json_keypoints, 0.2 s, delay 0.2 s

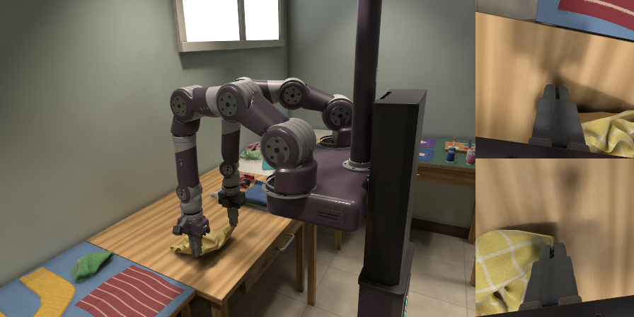R 402 -33 869, 0 0 -100, -100 -1 0, 2. L 403 184 868, 1 0 -100, 100 1 1, 2. Base. Camera -238 831 1485, 54 -78 -32, -83 -55 -7
{"right": {"points": [401.4, -33.6, 989.1, 412.8, -33.0, 869.1, 390.4, -33.3, 869.1]}, "left": {"points": [401.8, 184.5, 988.0, 414.1, 184.4, 868.2, 392.3, 184.1, 867.9]}, "base": [0.0, 0.0, 0.000]}

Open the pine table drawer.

{"right": {"points": [402.6, -53.1, 1038.0, 415.1, -52.8, 918.0, 389.5, -53.2, 918.0]}, "left": {"points": [401.7, 173.1, 1033.7, 412.7, 173.1, 913.8, 392.7, 172.8, 913.6]}, "base": [-0.1, 0.2, 0.000]}
